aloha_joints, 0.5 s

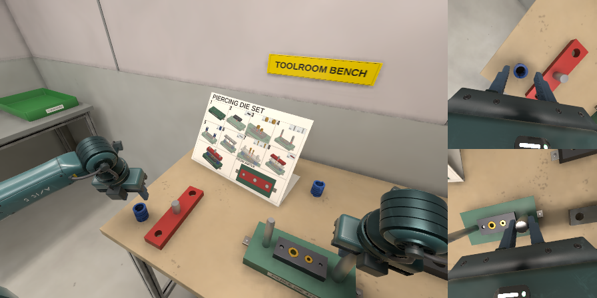R joints 62 52 -69 135 -122 102 90, 376 -191 982, 31 -8 -95, -26 -97 0, 24. L joints 29 66 -32 117 -123 86 49, 444 357 951, 32 7 -95, 22 -98 0, 51. Torso joints 443. Base. Camera 116 19 1388, 80 18 -57, 22 -98 0
[0.510, 1.160, -0.558, 2.036, -2.145, 1.501, 0.860, 0.46, 1.082, 0.899, -1.205, 2.357, -2.135, 1.774, 1.579, 0.22, 0.443, 0.000, 0.000, 0.000]

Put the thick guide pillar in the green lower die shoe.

[0.509, 1.161, -0.558, 2.037, -2.145, 1.500, 0.860, 0.46, 1.057, 0.902, -1.224, 2.353, -2.177, 1.752, 1.578, 0.01, 0.443, 0.000, 0.000, 0.000]
